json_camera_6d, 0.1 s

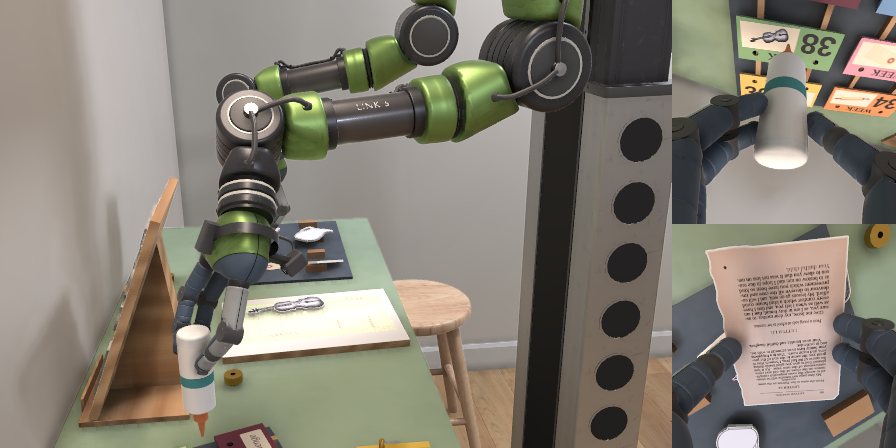R -160 -2 1351, -24 92 30, -94 -30 17, 64, tips 0 -39 145, 12 42 147, -12 42 147. L -142 130 754, -36 93 10, 47 28 -84, 25, tips 0 22 145, 12 -19 146, -12 -21 146. Base. Camera 540, -2 -94 -33
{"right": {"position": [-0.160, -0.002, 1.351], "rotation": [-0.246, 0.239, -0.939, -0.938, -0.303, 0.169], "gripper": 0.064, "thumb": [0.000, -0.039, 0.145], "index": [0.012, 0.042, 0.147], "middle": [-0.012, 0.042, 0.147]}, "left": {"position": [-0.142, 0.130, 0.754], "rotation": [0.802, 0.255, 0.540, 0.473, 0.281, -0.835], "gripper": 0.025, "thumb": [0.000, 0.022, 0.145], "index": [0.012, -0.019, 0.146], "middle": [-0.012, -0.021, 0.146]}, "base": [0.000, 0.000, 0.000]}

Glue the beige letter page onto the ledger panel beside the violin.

{"right": {"position": [-0.144, 0.015, 1.302], "rotation": [0.127, 0.297, -0.946, -0.963, -0.192, -0.190], "gripper": 0.049, "thumb": [0.000, -0.024, 0.143], "index": [0.012, 0.029, 0.146], "middle": [-0.012, 0.030, 0.146]}, "left": {"position": [-0.142, 0.130, 0.754], "rotation": [0.802, 0.255, 0.540, 0.473, 0.281, -0.835], "gripper": 0.010, "thumb": [0.000, 0.007, 0.140], "index": [0.012, -0.007, 0.142], "middle": [-0.012, -0.007, 0.142]}, "base": [0.000, 0.000, 0.000]}
